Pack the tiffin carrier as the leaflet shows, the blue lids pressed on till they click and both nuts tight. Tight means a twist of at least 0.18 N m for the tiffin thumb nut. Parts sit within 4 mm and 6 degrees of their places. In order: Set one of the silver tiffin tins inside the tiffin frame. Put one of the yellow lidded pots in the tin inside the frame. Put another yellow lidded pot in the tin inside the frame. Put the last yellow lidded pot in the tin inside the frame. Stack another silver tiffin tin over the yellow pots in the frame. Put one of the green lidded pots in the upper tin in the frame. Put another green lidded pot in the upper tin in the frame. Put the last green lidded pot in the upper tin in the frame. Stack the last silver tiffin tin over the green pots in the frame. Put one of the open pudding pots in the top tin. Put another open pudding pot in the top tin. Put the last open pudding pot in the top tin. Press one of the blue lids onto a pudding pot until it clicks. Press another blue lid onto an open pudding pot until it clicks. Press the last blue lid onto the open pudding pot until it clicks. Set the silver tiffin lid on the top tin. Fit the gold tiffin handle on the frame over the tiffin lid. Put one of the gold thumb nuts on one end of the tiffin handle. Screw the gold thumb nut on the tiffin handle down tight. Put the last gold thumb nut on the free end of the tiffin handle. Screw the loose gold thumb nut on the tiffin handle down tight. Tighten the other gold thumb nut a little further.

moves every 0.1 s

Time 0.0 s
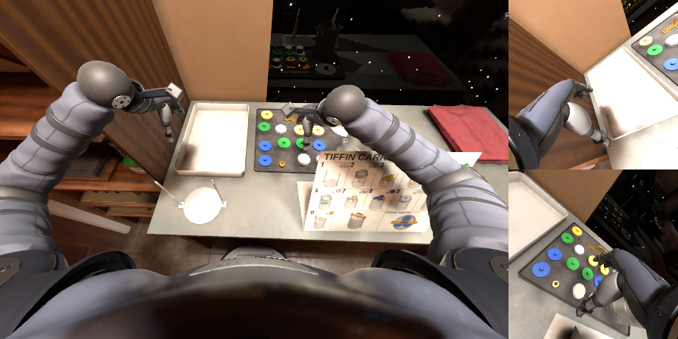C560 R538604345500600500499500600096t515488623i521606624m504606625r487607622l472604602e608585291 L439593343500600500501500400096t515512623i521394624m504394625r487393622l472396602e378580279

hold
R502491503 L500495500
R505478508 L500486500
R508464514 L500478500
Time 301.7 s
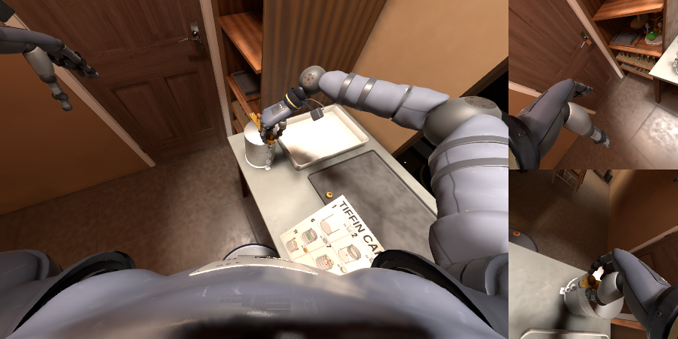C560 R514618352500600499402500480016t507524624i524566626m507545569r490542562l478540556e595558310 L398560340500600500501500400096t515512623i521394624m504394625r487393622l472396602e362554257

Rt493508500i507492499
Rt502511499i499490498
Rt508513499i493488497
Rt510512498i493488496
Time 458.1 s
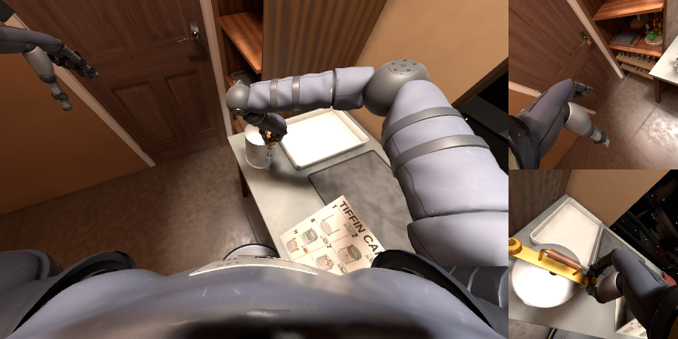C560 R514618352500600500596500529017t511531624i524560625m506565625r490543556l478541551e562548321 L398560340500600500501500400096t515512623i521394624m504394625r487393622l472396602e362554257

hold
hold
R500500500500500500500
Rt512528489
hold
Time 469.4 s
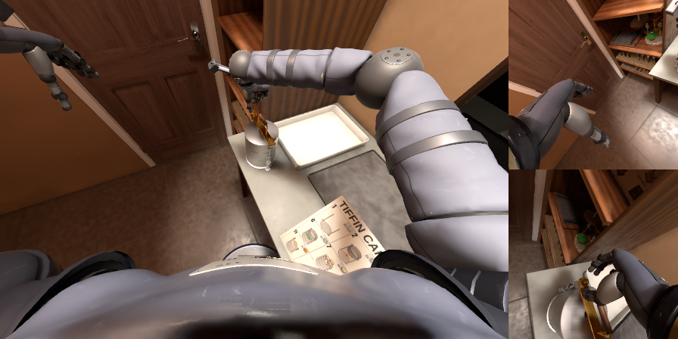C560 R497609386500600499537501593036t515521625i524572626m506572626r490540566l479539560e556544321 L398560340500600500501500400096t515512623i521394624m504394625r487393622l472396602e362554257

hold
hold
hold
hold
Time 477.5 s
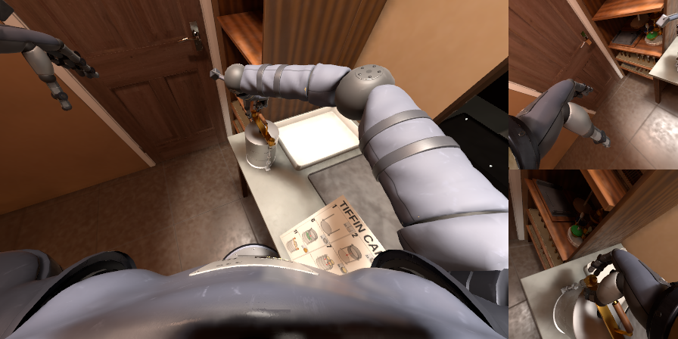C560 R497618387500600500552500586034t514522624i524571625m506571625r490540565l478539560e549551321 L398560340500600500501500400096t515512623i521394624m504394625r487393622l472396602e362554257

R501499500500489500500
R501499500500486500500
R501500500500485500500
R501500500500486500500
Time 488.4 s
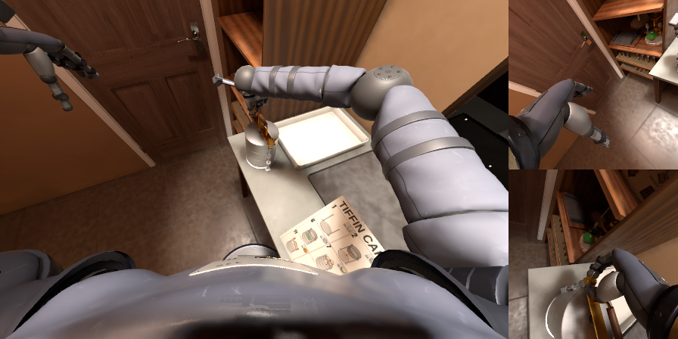C560 R498618387500600500529500596018t515531624i523562624m506564625r490543557l478542552e557551321 L398561340500600500501500400096t515512623i521394624m504394625r487393622l472396602e362554257

R501499500500508500500t502529488i499488496m499484493l501500499
R501499500500508500500t503532486i498487495m499482492
R501500500500508500500t504536483i497486494m498480490
R501499500500508500500t505535484i497487495m499481491
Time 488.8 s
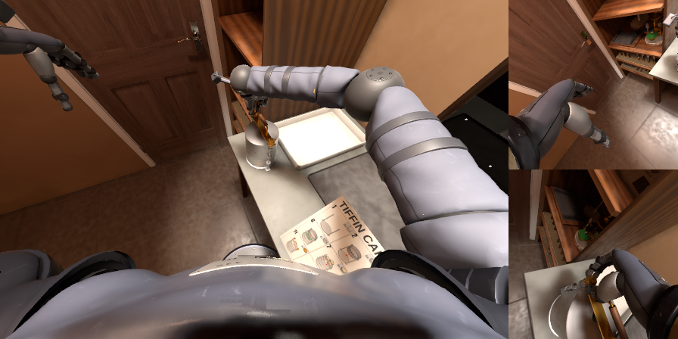C560 R498618387500600500541500591016t513531624i524561624m506564625r490543556l478542551e554552321 L398561340500600500501500400096t515512623i521394624m504394625r487393622l472396602e362554257

R501499500500508500500t506536483m499480490
R501499500500508500500t507537482i497486494m500479490
R501499499500508500500
R500500499500508500500
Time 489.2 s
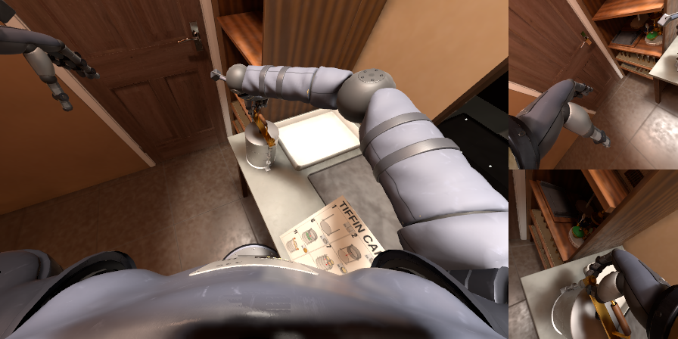C560 R498618387500600500551500586017t512531624i524561624m508565625r490543556l478542551e551552321 L398561340500600500501500400096t515512623i521394624m504394625r487393622l472396602e362554257

R500500500500508500500
R501499500500508500500
R501499499500508500500t510537482i497486495
R501499499500508500500
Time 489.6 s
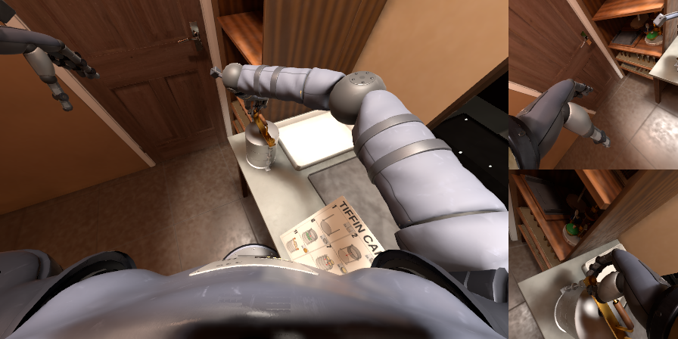C560 R498618387500600500561500580016t510532623i524560624m508565626r490543556l478542551e547553321 L398561340500600500501500400096t515512623i521394624m504394625r487393622l472396602e362554257

Rt512537482m497478489
R501499499500502500500
hold
Rt514537481m496477488
hold
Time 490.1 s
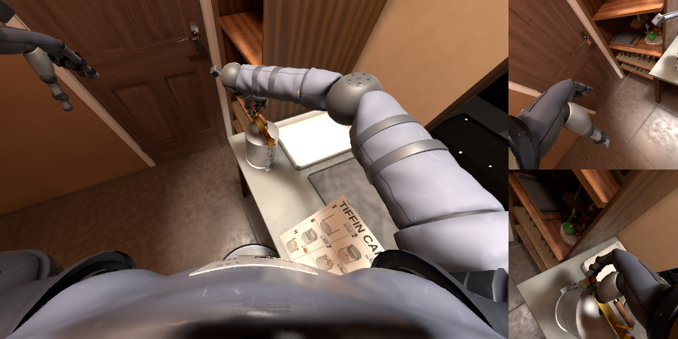C560 R498618387500600500563500578016t511531624i525560624m511565625r490543556l478542551e546554321 L398561340500600500501500400096t515512623i521394624m504394625r487393622l472396602e362554257

hold
hold
Rt511529488i497489496m494480490
Rt504510497i499496499m497493498
Rt500499500i500501500m501501500
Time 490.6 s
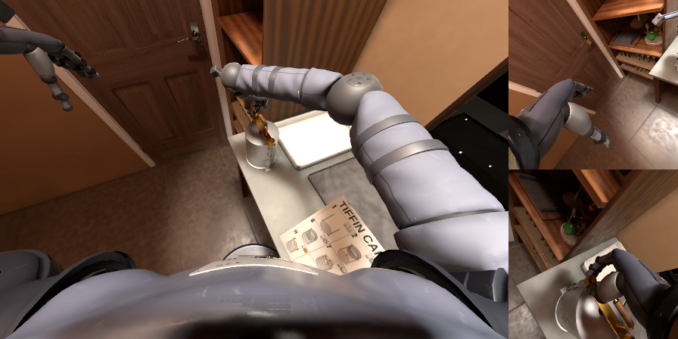C560 R498618387500600500563500578018t511531624i525560625m509566626r490543556l478542551e546554321 L398561340500600500501500400096t515512623i521394624m504394625r487393622l472396602e362554257

Rt500498500i500502500m502502500
Rt501497500i500504500m502503500
Rt501496500i500504500m501504500
Rt503492500i500509500m499507499r500498503l501498502
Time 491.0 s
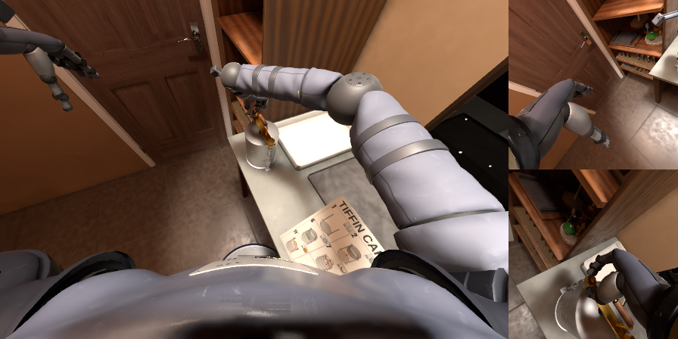C560 R498618387500600500563500578026t511527624i525565625m512570626r490543556l478542551e546554321 L397561340500600500501500400096t515512623i521394624m504394625r487393622l472396602e362554257

Rt503494500i499508500m497503499r500499503l501497503
Ri499505501m496501500r500498507l500499504
Rm497499500r500500504l500499503
Rt501500500m498499500r500499503
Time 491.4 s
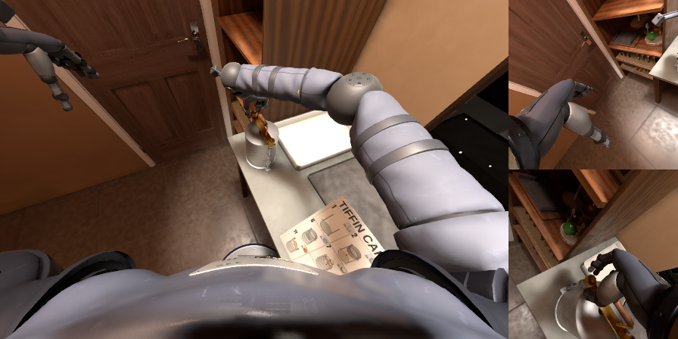C560 R498618387500600500563500578036t514522624i524572626m507572625r490541562l479539556e546554321 L398561340500600500501500400096t515512623i521394624m504394625r487393622l472396602e362554257

Rt501501501r500500502l500500502
Rr500500502l500500502
Rr500500502
R500500500r500500502l500500502
hold
Rr500499501l501500502
Rr500499501
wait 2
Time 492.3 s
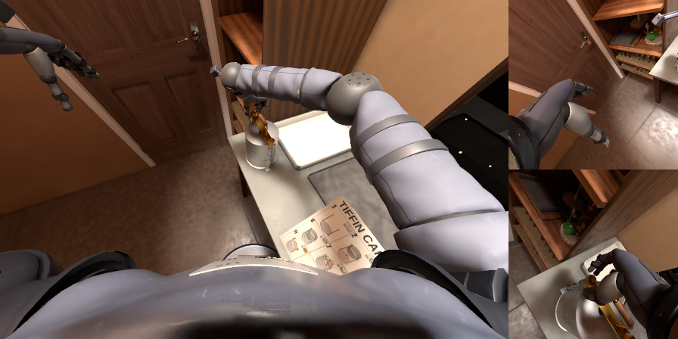C560 R498618387500600500563500578034t515523625i524571626m507572625r490540566l479539560e546554321 L398561340500600500501500400096t515512623i521394624m504394625r487393622l472396602e362554257

R500495500t500499500i499501500m499501500e501501500
R500490500e503501500
R501483500i500501500
R501477499
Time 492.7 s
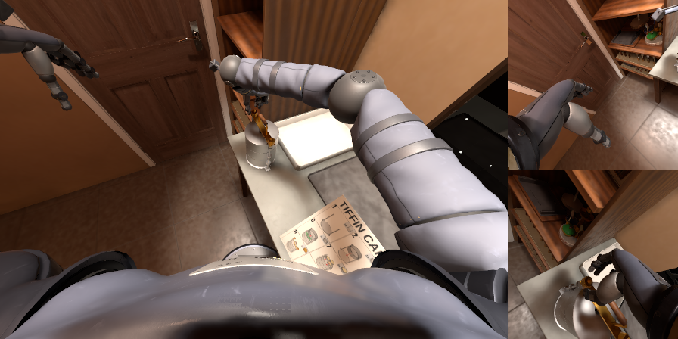C560 R498612387500600500563500578036t515522625i524572626m506573625r490540566l479539560e547553321 L398560340500600500501500400096t515512623i521394624m504394625r487393622l472396602e362554257

R503468494
R506464487
R512466476
R517473466e534480499
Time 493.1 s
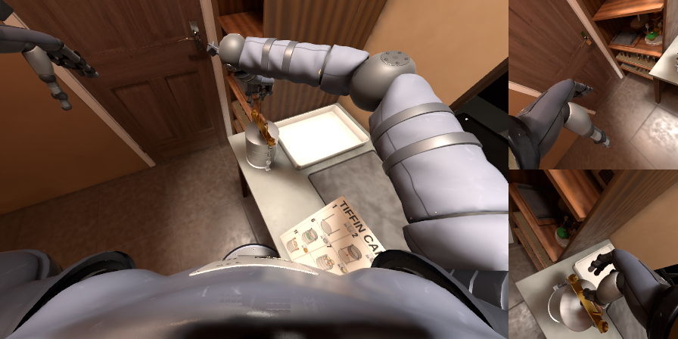C560 R501599380500600500563500578036t515522625i524572626m506573625r490540566l479539560e554545321 L398560340500600500501500400096t515512623i521394624m504394625r487393622l472396602e362554257

R521483459
R522493456
R522504456499499500500
R520513458e529505495
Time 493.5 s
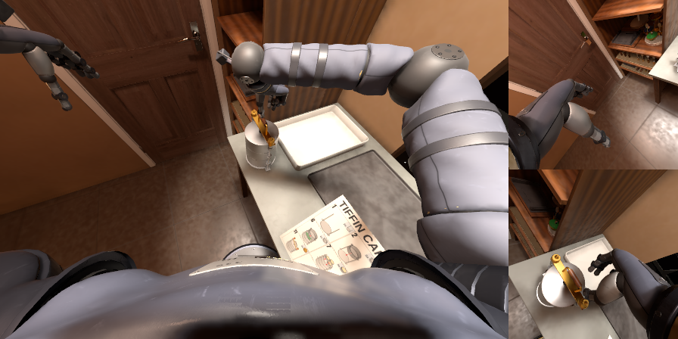C560 R510597362500600501562500578036t515522625i524572626m506573625r490540566l479539560e570542320 L397560340500600500501500400096t515512623i521394624m504394625r487393622l472396602e362554257

R517523463e524508495
R514529471
R508528483
R504521493
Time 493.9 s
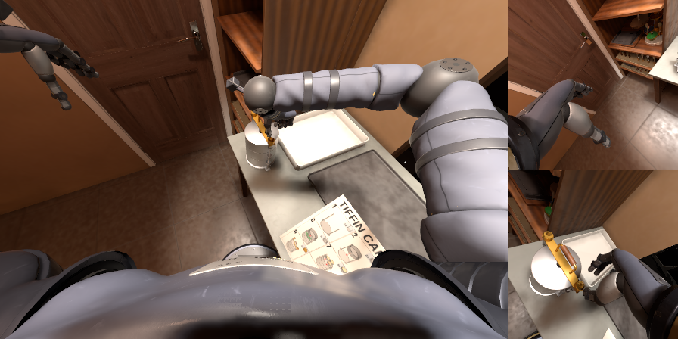C560 R515607352500600500562500578036t515522625i524572626m506573625r490540566l479539560e577547318 L397560340500600500501500400096t515512623i521394624m504394625r487393622l472396602e362554257

R501512497
hold
hold
hold
